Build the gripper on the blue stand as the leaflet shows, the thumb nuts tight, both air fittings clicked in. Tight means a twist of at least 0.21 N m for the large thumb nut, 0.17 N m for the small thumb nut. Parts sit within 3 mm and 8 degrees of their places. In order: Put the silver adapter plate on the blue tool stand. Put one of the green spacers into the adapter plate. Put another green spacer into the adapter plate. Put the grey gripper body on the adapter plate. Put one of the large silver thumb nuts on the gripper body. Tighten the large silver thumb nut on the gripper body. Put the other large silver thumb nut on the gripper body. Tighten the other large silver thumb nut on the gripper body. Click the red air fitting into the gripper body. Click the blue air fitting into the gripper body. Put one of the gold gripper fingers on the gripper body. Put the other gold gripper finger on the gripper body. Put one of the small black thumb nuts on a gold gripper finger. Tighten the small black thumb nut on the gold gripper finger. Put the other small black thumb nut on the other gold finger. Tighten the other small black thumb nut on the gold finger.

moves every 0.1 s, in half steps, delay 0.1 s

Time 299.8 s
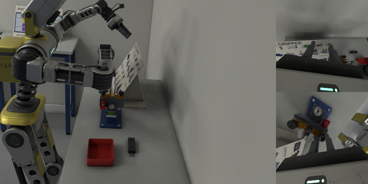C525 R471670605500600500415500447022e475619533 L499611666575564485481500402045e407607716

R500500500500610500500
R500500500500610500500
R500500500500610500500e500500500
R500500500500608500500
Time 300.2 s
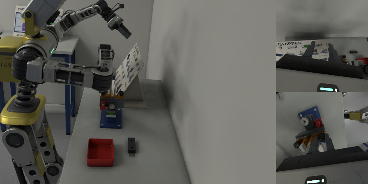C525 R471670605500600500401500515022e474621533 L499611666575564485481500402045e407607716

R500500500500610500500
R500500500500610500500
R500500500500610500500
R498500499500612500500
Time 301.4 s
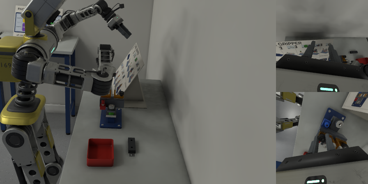C525 R471670605500600500583500556024e474625534 L499611666575564485481500402045e407607716

hold
hold
hold
R498500499499500502510
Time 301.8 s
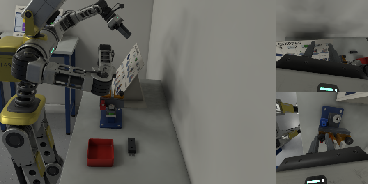C525 R471670605500600500592500538022e474626533 L499611666575564485481500402045e407607716

R498500499499500502504
hold
hold
hold
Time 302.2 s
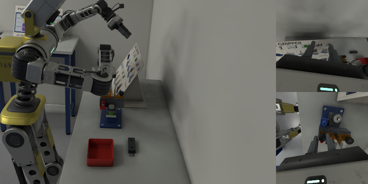C525 R471670605500600500592500538026e474626534 L499611666575564485481500402045e407607716

hold
R500478500 L500500500500500500519
R500454500 L500500500500500500540
R502428497e506436497 L500500500500500500536
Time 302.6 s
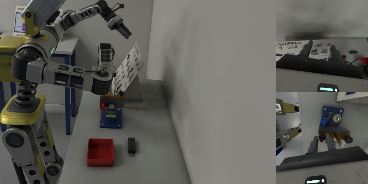C525 R471665605500600500592500538026e474623534 L499611666575564485481500402085e407607716

R504418489503502499516e505408480 L500500500500500500525e500500500
R517436463517510498500e500440433
R526464439532516500517e489498383
R533482422542520503500e473532355
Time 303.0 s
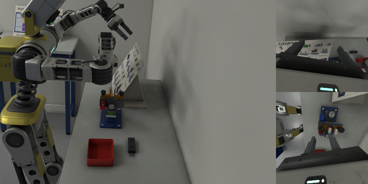C525 R473652600501600508594496534056e475611528 L499611666575564485481500402110e407607716

R536490417544522504516e455542354
R537492415544522504500
R537492415543522506516
R537490415543520509500
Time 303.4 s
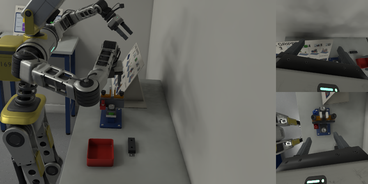C525 R481650582502592539598491516088e466619497 L499611666575564485481500402110e407606716

R537488415543518509514
R535488419541518510500
R532488424538516510506
R527492442529512510500
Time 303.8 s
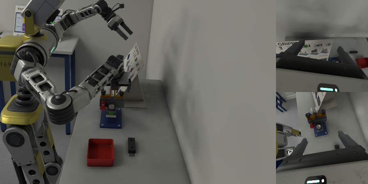C525 R489647565503576565600496500110e447626475 L499611666575564485481500402110e407606716

R518496462519508507500
R508498482510504503500
hold
hold
